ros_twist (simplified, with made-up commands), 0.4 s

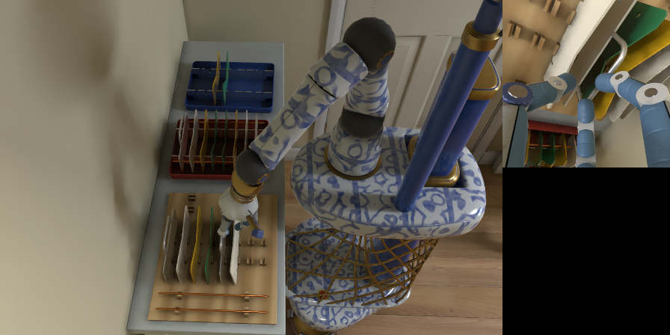R 387 246 140, 24 -1 -97, 97 1 24, 22, tips 0 -20 147, 17 9 147, -16 9 146. Base. Camera 295 820 1143, 4 -60 -80, -100 -4 -2

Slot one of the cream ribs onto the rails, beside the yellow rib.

twist: {linear: {x: -0.003, y: 0.012, z: -0.037}, angular: {x: 0.00, y: 0.00, z: 0.00}}
gripper: {position: 0.023}
thumb: {thumb_x: 0.000, thumb_y: 0.000, thumb_z: 0.000}
index: {index_x: 0.000, index_y: 0.000, index_z: 0.000}
middle: {middle_x: 0.000, middle_y: 0.000, middle_z: 0.000}
cmd_vel: {linear: {x: 0.000, y: 0.000}, angular: {z: 0.000}}
